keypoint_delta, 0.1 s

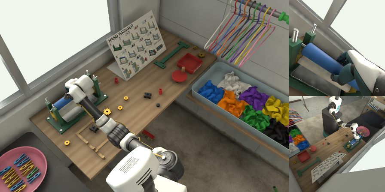R -402 1125 907, -9 99 11, -76 -14 64, 36, tips 15 21 124, 21 72 125, 4 73 125, -13 73 121, -27 71 109. Base. Camera 1255, 0 78 62, 100 0 0

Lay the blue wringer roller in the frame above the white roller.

R500515499489498511512502491t499526492i500488497m501493498r500496499l501499500 B500500500
